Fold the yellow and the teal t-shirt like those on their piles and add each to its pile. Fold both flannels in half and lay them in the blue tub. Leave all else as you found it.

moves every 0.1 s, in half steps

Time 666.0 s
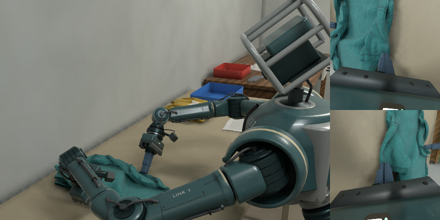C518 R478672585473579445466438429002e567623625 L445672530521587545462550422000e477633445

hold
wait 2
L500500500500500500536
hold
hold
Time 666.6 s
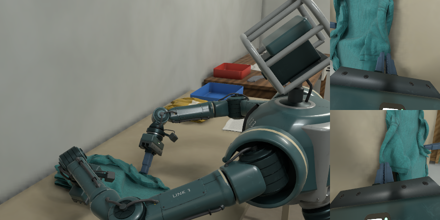C518 R478672585473579445466438429002e567623625 L445672530521587545462550422010e477633445

hold
hold
hold
hold
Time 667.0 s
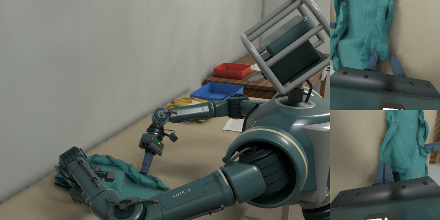C518 R478672585473579445466438429002e567623625 L445672530521587545462550422036e477633445

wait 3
L500498500
L497494499
L497490499
L497492499499500498500
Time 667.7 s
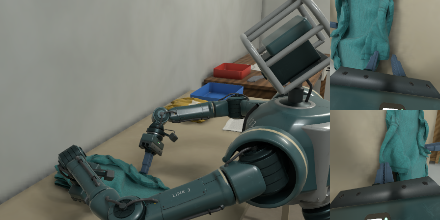C518 R478672585473579445466438429002e567623625 L445670530521587545462550422036e477632445

hold
L499502503
L501504504
L501506504
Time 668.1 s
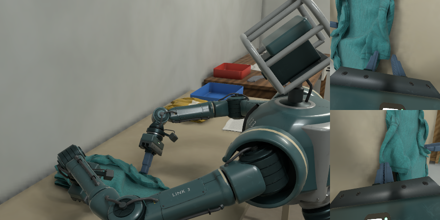C518 R478672585473579445466438429002e567623625 L445671531522587545463550422036e477632446

L502508506
L502510506
L503510503
hold
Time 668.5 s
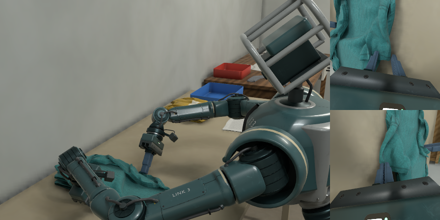C518 R478672585473579445466438429002e567623625 L445672531522587545463550422036e477633447

hold
L501504502500502500493
L501506502500502500490
L501506504500500500490
L501504502500500500490
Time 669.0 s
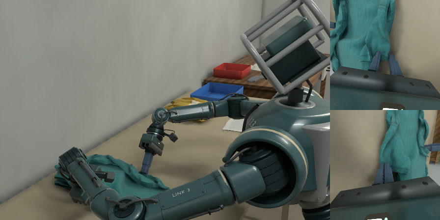C518 R478672585473579445466438429002e567623625 L445673532522587545462550422024e477633447

L503504501
L501504502500500500492
hold
L501502502
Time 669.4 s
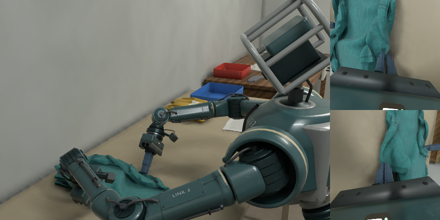C518 R478672585473579445466438429002e567623625 L445674532522587545462550422006e478634447

L501504502500500500495
hold
L500502500
hold
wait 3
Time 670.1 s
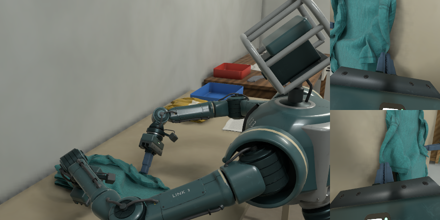C518 R478672585473579445466438429002e567623625 L445674532522587545462550422002e478634447

L500486494
L502472489498500501500
L504462488
L505460490496500501500
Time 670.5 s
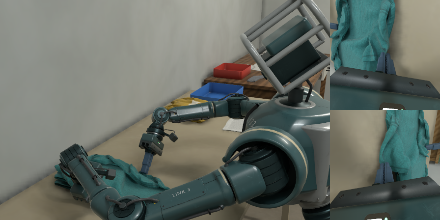C518 R478672585473579445466438429002e567623625 L446669531522587544462549422002e477632446

L508460491
L510460492496498501500
L513460495494500502500
L516460499493500504500
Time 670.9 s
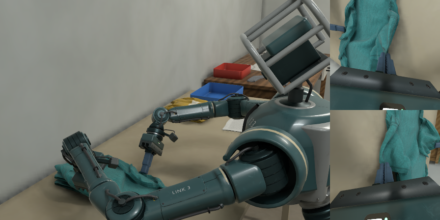C518 R478672585473579445466438429002e567623625 L448661529520589542462546420002e476628444

L523456505489500506500
L530456513489500506500
L534462520489500504500
L538472523487500505500e492474526
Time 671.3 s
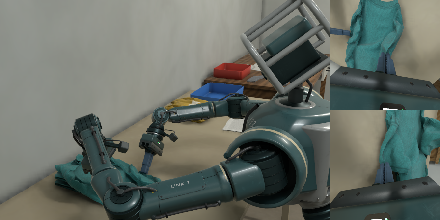C518 R478672585473579445466438429002e567623625 L454652531517592535460539417002e475624447

L536486524487500506500
L537496527487502506500
L536502532487500506500
L538506536486500507500
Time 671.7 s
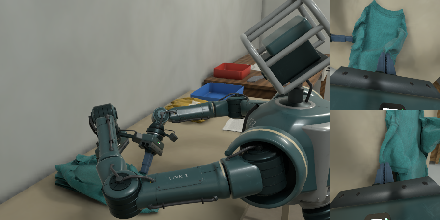C518 R478672585473579445466438429002e567623625 L462650537512596526458528414002e474620454

L537508534486500507500
L535508534487500506500
L530510532489500506500
L527514531489500504500
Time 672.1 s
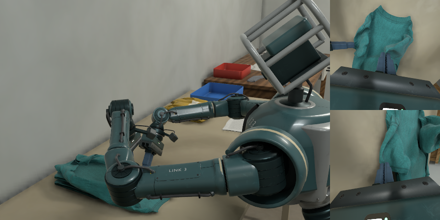C518 R478672585473579445466438429002e567623625 L469652545508598516457518411002e474619464

L524520528491500503500
L522526526493500504500
L519530523493500504500
L518532521492500503500
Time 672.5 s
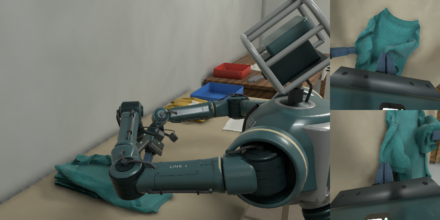C518 R478672585473579445466439429002e567623625 L474657551505599510457511410002e475620472

L515530518494500502500
L512528515495500504500
L508518510
hold
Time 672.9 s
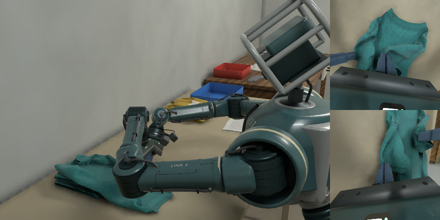C518 R478672585473579445466438429002e567623625 L476663554503600506457507410002e477622477

hold
L499500498
hold
hold
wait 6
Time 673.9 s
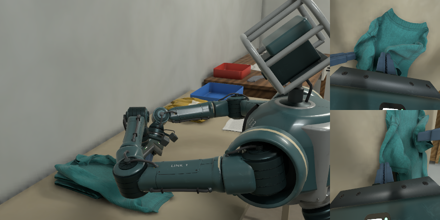C518 R478672585473579445466438429002e567623625 L476663554503600506457507410002e477622477

L504504507501500497500
L510508516505500496500
L512510521507500496500
L513508525509500497500
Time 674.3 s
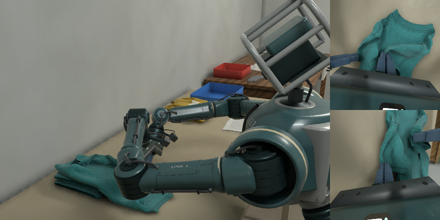C518 R478672585473579445466438429002e567623625 L478664557505599510457511410002e478623478

L513508525511500496500
L513508525511500494500
L512508521509500495500
L511506520507500496500
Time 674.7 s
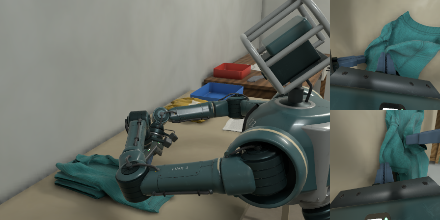C518 R478672585473579445466438429002e567623625 L481666562509598517457519412002e479626479

L506504513506500498500
hold
hold
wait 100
L496500495498500501500
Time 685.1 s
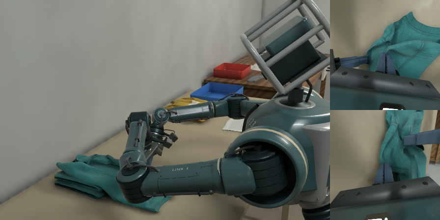C518 R478672585473579445466438429002e567623625 L481666563509598519458521412002e479626479

L494500489494500502500
L491502486492500503500
L491502486493500504500
L492500488495500504500
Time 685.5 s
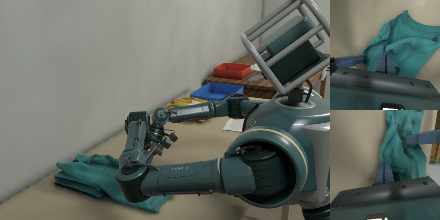C518 R478672585473579445466438429002e567623625 L480667561507599515457516411002e478626479

L492500490495500504500
L496500493
L497500497498500501500
hold
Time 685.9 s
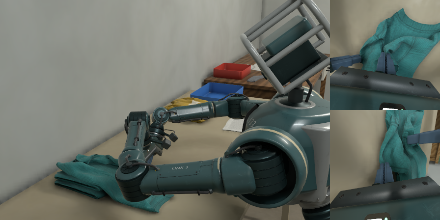C518 R478672585473579445466438429002e567623625 L479667559506599512457514411002e478625478

hold
hold
L500500500500500500522
hold
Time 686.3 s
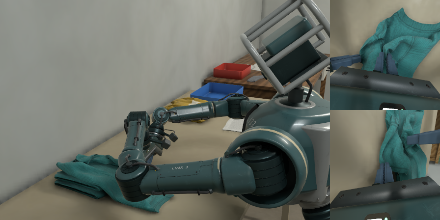C518 R478672585473579445466438429002e567623625 L478666559506599512457514411014e478625479

hold
hold
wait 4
L501496502500500500503
L504480505
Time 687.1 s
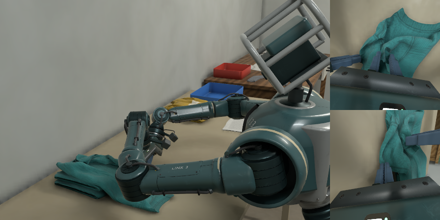C518 R478672585473579445466438429002e567623625 L479666559506599512457514411027e478625479

L504462507502500499500e496474506
L504446499504500499500
L499442485505500496500
L495454474509500495500
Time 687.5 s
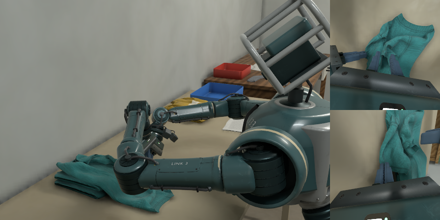C518 R478672585473579445466438429002e567623625 L479656559507599515457516411027e477620478

R500498500 L492470465513500494504
R502488499502500499500 L491482448514500493500
R506474498506498498500 L490484434514500493500
R507466496509498495500 L489488424514500493500
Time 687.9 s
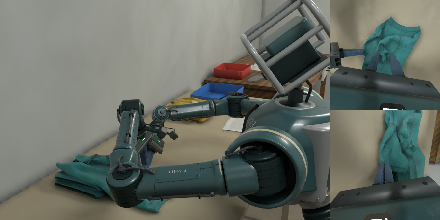C518 R478670585473580446466440428002e567621626 L477651548512596525458527413031e474622463

R506464494509500495500 L487492420516500490503
R508462491511500494500 L488496422516500490500
R507462489511500494500 L490498427516500492500
R505464484513500494500 L492502433514500493500
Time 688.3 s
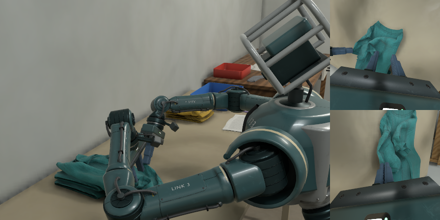C518 R480661583477585452463447424002e566615626 L475649532517591537460540418034e476626442

R503468478513500494500 L492504435514500491500
R502470474513498494500 L492506439514502491500
R501472472511500494500 L493508443514502493503
R498474471509500495500 L494510447513500494500
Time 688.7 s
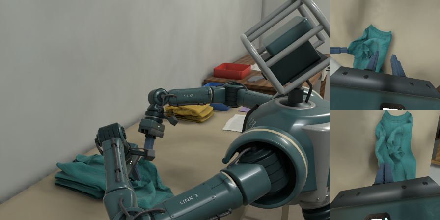C518 R480655578481589460461455419002e561610624 L473651518522586546462551423038e482628425

R499480473507500496500 L495510455509500495500
R499490484506500498500 L497506473505500496500
R501498496
hold
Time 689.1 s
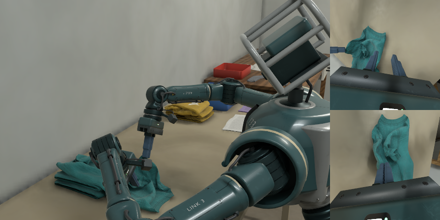C518 R480652574482591463460459418002e559607622 L473652512524583550464556425037e486629418

L501502502500500500500
hold
R499500498 L500500500
R498494488504500499500
